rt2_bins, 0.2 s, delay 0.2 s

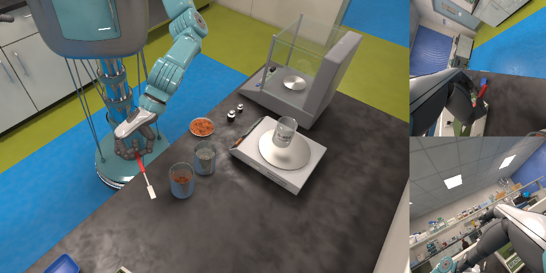R 494 -78 485, 9 99 -10, 92 -5 38, 96, tips 15 -12 123, 21 106 124, 4 106 125. L 649 176 197, 42 9 -90, -30 95 -5, 1, tips 18 -34 106, 19 -55 108, 6 -44 65. Camera 1074 281 780, -64 10 -76, 11 99 4

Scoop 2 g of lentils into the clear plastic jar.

0 128 128 128 128 128 128 0 128 128 128 128 128 128 128 128 128 116 128 130 126 133 137 254 128 128 128 128 128 128 128 128 128
